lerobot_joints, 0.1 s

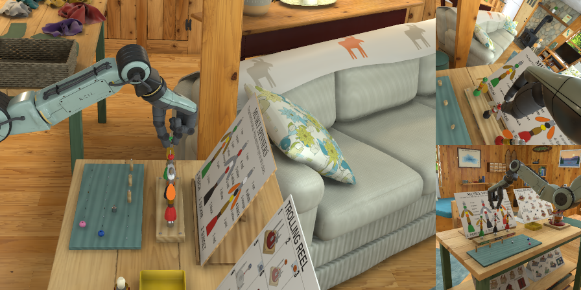R joints 19 41 77 19 -87 -26, 775 -147 1088, -1 3 -100, 98 21 -1, 0, tips 20 43 149, 22 69 151, 8 52 82, -14 50 73. Torso joints 755. Camera 199 -1578 1865, 39 80 -45, 91 -42 5
{"j1.pos": 18.7, "j2.pos": 41.0, "j3.pos": 77.4, "j4.pos": 19.0, "j5.pos": -86.6, "j6.pos": -25.7, "grip.pos": 0, "thumb_x.pos": 19.7, "thumb_y.pos": 42.9, "thumb_z.pos": 149.1, "index_x.pos": 21.7, "index_y.pos": 69.4, "index_z.pos": 151.0, "middle_x.pos": 8.0, "middle_y.pos": 52.4, "middle_z.pos": 82.5, "ring_x.pos": -13.6, "ring_y.pos": 49.7, "ring_z.pos": 73.3, "t1.pos": 755.2}

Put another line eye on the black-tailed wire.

{"j1.pos": 18.7, "j2.pos": 40.4, "j3.pos": 76.8, "j4.pos": 19.0, "j5.pos": -85.2, "j6.pos": -26.2, "grip.pos": 0, "thumb_x.pos": 20.0, "thumb_y.pos": 45.7, "thumb_z.pos": 148.5, "index_x.pos": 21.7, "index_y.pos": 67.4, "index_z.pos": 150.5, "middle_x.pos": 8.0, "middle_y.pos": 52.4, "middle_z.pos": 82.3, "ring_x.pos": -13.6, "ring_y.pos": 49.7, "ring_z.pos": 73.2, "t1.pos": 755.3}
